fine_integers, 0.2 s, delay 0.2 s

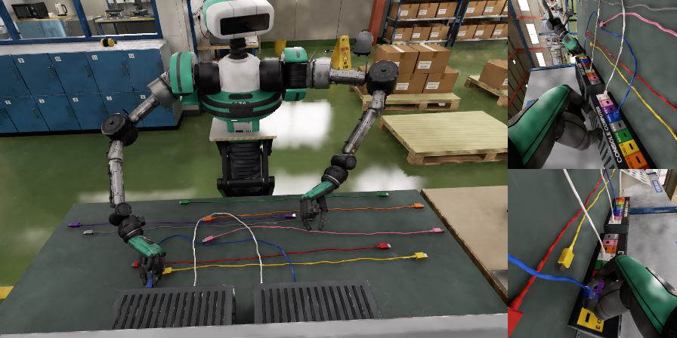R 598 -284 46, 70 -6 -71, 9 100 1, 5, tips 15 32 124, 16 59 125, 7 45 63, -10 44 55, -22 42 50. L 505 215 153, 77 -1 -64, 2 100 0, 9, tips 15 -30 124, 15 -64 125, 7 -43 74, -10 -40 66, -22 -39 60. Base. Camera 1079 38 795, -81 0 -59, 2 100 -3
59800,-28398,4649,1141,23639,-341,504,1480,3161,12369,1648,5852,12544,677,4478,6252,-1019,4358,5512,-2183,4182,5017,50484,21499,15303,215,22620,-46,872,1485,-3001,12441,1533,-6400,12543,652,-4345,7428,-954,-4037,6557,-2156,-3905,5961,0,0,0

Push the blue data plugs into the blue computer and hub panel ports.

61438,-28281,4497,1080,23387,-185,0,1780,4561,11969,1841,4430,12031,666,4477,6281,-1019,4357,5612,-2205,4169,5004,50492,21506,15289,215,22622,-47,869,1486,-3013,12439,1522,-6423,12543,648,-4345,7352,-962,-4024,6491,-2144,-3913,5963,14,-3,-1
